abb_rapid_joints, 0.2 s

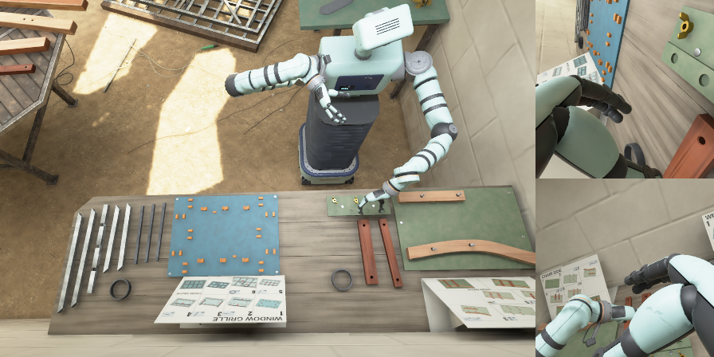R joints 76 90 -7 141 -114 72 -71, 375 -117 1271, 23 91 -35, 97 -25 -1, 81, tips 13 -10 103, 18 89 104, 3 90 105. L joints 84 35 -51 74 93 -66 -31, 664 9 981, 55 2 -84, -2 100 0, 60, tips 13 -3 104, 20 -76 106, 6 -75 106. Torso joints 199. Base. Camera 957 -343 2136, -36 -4 -93, 1 100 -5
T_ROB_R: MoveAbsJ [75.6,89.8,-6.9,140.6,-113.8,72.4,-70.7], vmax, fine, tool0;
T_ROB_R: g_MoveTo 80.6;
T_ROB_R: Set_thumb [12.6,-10.3,103.3];
T_ROB_R: Set_index [17.8,89.0,104.3];
T_ROB_R: Set_middle [3.4,89.6,105.3];
T_ROB_L: MoveAbsJ [83.8,34.6,-50.7,73.8,93.3,-65.5,-30.8], vmax, fine, tool0;
T_ROB_L: g_MoveTo 60.2;
T_ROB_L: Set_thumb [12.6,-2.7,104.4];
T_ROB_L: Set_index [19.8,-75.6,105.7];
T_ROB_L: Set_middle [5.7,-75.3,105.6];
Set_torso [199.2];
Set_base [0.0,0.0,0.0];

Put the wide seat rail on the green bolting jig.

T_ROB_R: MoveAbsJ [75.5,89.7,-6.9,140.5,-113.8,72.3,-70.8], vmax, fine, tool0;
T_ROB_L: MoveAbsJ [83.8,34.5,-50.7,73.6,93.4,-65.5,-30.9], vmax, fine, tool0;
T_ROB_L: g_MoveTo 60.5;
T_ROB_L: Set_thumb [12.6,-2.8,104.4];
T_ROB_L: Set_index [20.2,-76.1,105.7];
T_ROB_L: Set_middle [5.6,-75.5,105.6];
Set_base [0.6,0.0,0.0];
